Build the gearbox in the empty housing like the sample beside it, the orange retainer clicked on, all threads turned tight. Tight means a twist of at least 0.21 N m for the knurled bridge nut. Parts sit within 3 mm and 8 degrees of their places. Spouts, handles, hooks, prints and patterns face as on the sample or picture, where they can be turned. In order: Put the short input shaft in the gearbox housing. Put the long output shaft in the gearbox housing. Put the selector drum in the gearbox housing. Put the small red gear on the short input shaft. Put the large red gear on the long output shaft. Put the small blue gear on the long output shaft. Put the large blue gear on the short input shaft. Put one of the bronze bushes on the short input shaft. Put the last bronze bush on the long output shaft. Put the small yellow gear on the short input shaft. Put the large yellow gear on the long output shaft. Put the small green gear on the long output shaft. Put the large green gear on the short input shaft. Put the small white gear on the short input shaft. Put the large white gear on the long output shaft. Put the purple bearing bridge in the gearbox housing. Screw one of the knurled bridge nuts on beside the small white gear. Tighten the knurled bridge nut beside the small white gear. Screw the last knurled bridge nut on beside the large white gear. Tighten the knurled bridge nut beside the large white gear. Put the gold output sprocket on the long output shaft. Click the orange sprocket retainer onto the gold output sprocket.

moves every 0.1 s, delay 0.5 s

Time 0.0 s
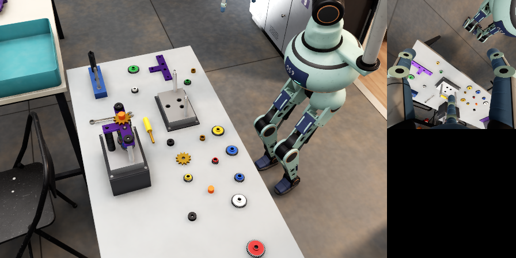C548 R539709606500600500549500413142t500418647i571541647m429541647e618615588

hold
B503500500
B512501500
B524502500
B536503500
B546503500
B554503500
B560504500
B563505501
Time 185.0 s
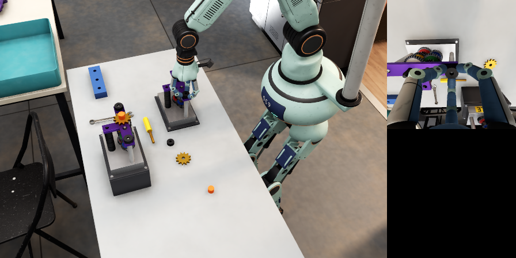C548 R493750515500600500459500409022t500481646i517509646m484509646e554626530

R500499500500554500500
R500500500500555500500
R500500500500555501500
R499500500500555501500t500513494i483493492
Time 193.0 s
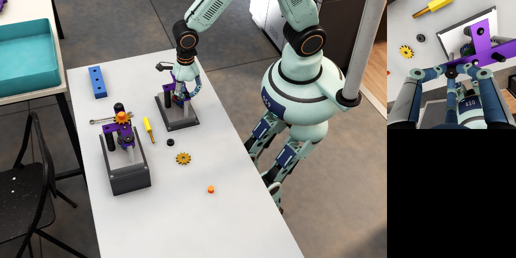C548 R493750515500600499571500571022t500481646i516509646m483509646e554626530

R500499500500447500500t500494500i505503500m496503500
R500500500500445500500t500496500m497503500
R500500500500444500500i502501500
R500501500500445500500
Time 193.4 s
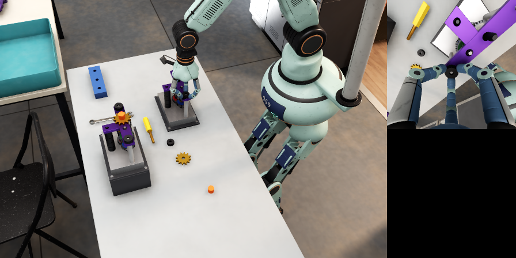C548 R493750515500600500574500567027t500479646i518511646m481510647e554626530

R500500500500446500500
R500500500500446500500
R500500500500445500500
R500500500500444500500
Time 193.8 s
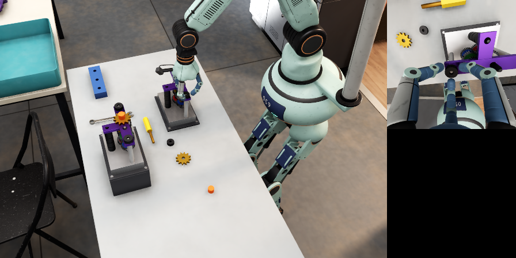C548 R493749515500600500511500599036t500474646i522513647m478513647e554626530

R500500500500445500500
R500500500500446500500
R500500500500445500500
R500500500501445500500
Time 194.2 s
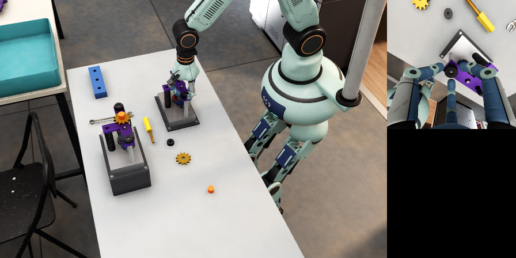C548 R493749515500600500436500577036t500474646i523513647m477513647e554626530

R500500500501444500500
R500500500500446500500
R500500500500446499500
R500500500500445500500
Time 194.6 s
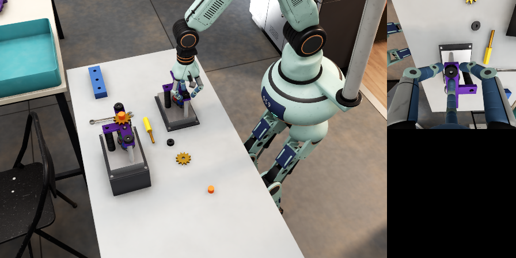C548 R493749515500600500400500494036t500474646i523513647m477513647e554626530

R500500500500445500500
R500500500501446500500
R500500500501445500500
R500500500500445500500
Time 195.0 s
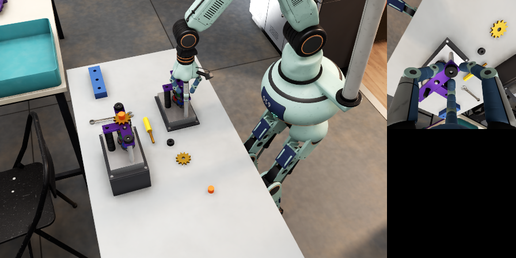C548 R493749515500600500436500423036t500474646i523513647m477513647e554626530

R500500500500445500500
R500500500500446500500
R500500500500445500500
R500500500500445500500t500504500i496498500m505497500
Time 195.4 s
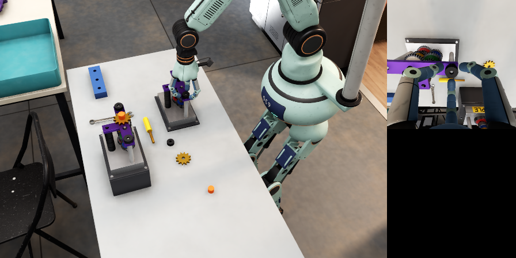C548 R493749515500600500513500401036t500474646i523513647m477513647e554626530

R500501500500445500500
R500501500500449500500t500504500i496498500m505497500
R500501500500468500500t500504500i496498500m505497500
R500500500500488500500t500504500i496498500m505497500
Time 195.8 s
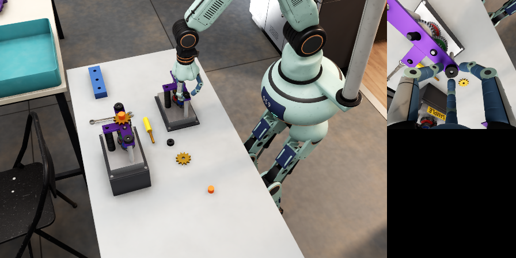C548 R493749515500600500582500442036t500474646i522513647m477513647e554626530

Rt500504500i496497500m501500499
Rt500502499i497498498m505498497
R500501500500504500500t500506497i490494495m511494494
R500501500500522500500t500509496i487492493m515492493
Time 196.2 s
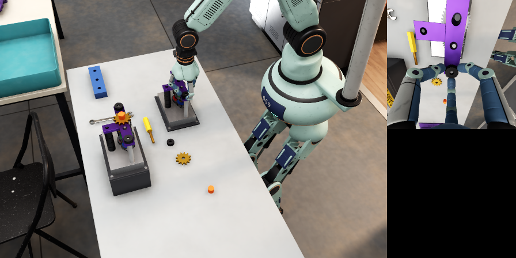C548 R493750515500600500600500497026t500479646i518511647m482510647e554626530

R500500500500541500500t500509496
R500500500500550500500i487494494
R500500500500551500500t500510495i485493492m514491492
R500500501500552500500t500512494i484492491m516490491
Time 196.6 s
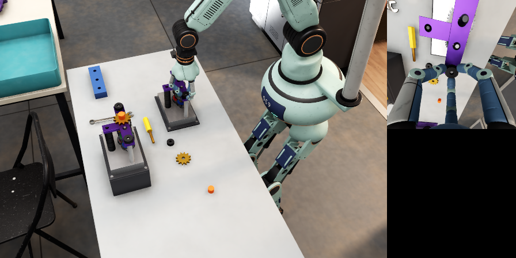C548 R493750515500600500600500496024t500480646i517510647m483509647e554626530

R500500501500552500500t500513494i482491490m518489490
R500500500500551500500
R500500500500552500500
R500500500500552500500
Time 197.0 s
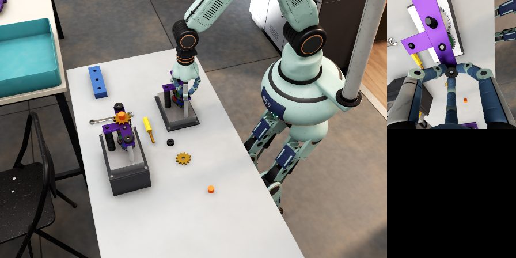C548 R493750515500600500568500427022t500481646i517509646m484509646e554626530

R500500500500551500500
R500500500500546500500
R500500500500542500500
R500500500500540500500
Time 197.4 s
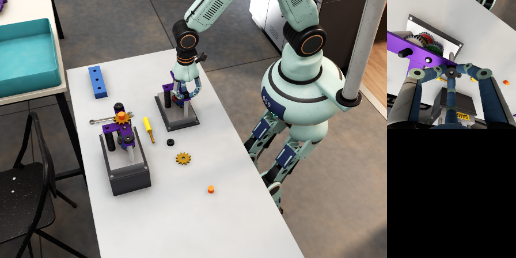C548 R493750515500600500497500400022t500481646i517509646m484509646e554626530

R500500500500539500500t500510495i485493492m515491492
R500500500499539500500t500508496i487495494m512493494
R500500500499539500500
R500500500500539500500
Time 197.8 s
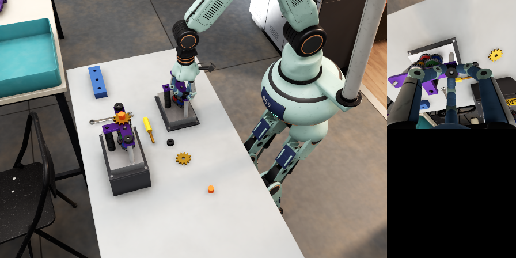C548 R493750515500600500441500419022t500481646i517509646m484509646e554626530

R500500500500540500500
R500500500500539500500
R500500500500540500500
R500500499500539500500t500511496i484495493m513490493
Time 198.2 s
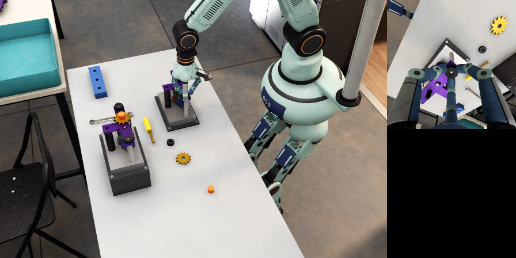C548 R493750515500600500404500472022t500481646i517509646m484509646e554626530

R500500499500537500500t500512495i482495492m514487492
R499500499500528500500t500513494i479496490m514484490
R499500500500519500500i479498491m514483490
R500500500500514500500i479500491m513482490
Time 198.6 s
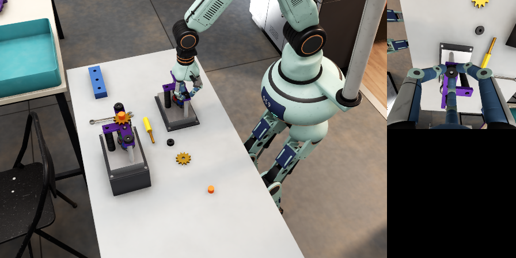C548 R493750515500600500403500524023t500480646i518508646m485511646e554626530

R500500500500494500500i478500491m513481490
hold
Ri478500491m512480490
hold
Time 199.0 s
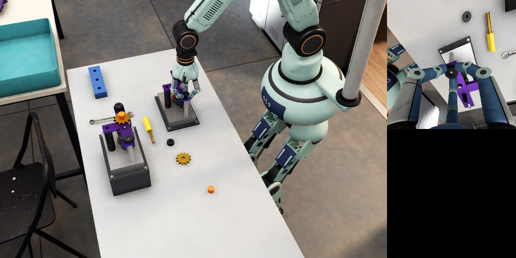C548 R493750515500600500423500563022t500481646i518505646m486513646e554626530

hold
R501499500t500507497i490498496m508492495
R501498500499498500500t500501500i500499500m501500500
R501499500499486500500t500498500i502500500m498501500
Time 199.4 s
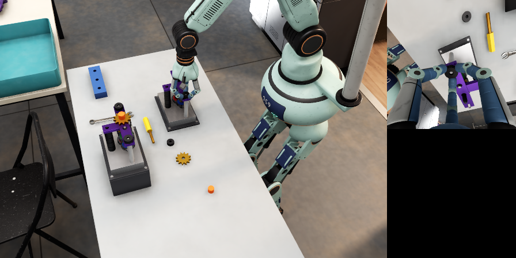C548 R493750515500600500418500557022t500481646i517507646m485511647e554626530

R500500500500475500500t500496500i503501500m497501500
R500500500500480500500t500496499i503502499m496501499
Rt500497500
R500500500500499500500i502502500m497502500
Rt500503501i496500501m503496500
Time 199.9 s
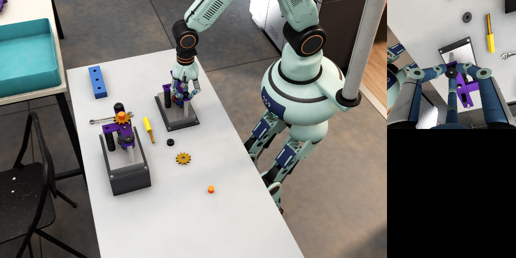C548 R493750515500600500413500549025t500480646i519508647m483513647e554626530

Ri496500501m503496500
Rt500504500i496499500m504496500
Rt500505500i495498500m502498500
Rt500503500i499500500m500500499
